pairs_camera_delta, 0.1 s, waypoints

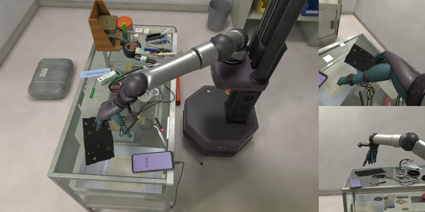R -187 79 921, 0 58 81, -98 15 -11, 85, tips 81 -16 102, 17 104 124, 4 65 113, -12 54 105, -27 72 106. Camera 1631, 0 -58 -81

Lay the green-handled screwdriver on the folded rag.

position x=+0 y=+0 z=+0 rotation rx=+0.1 ry=-0.3 rz=-0.3 grip=-14 thumb thumb_x=-65 thumb_y=+4 thumb_z=+21 index index_x=-1 index_y=+1 index_z=+0 middle middle_x=+2 middle_y=-21 middle_z=-38 ring ring_x=+1 ring_y=-14 ring_z=-39 little little_x=+6 little_y=-33 little_z=-45
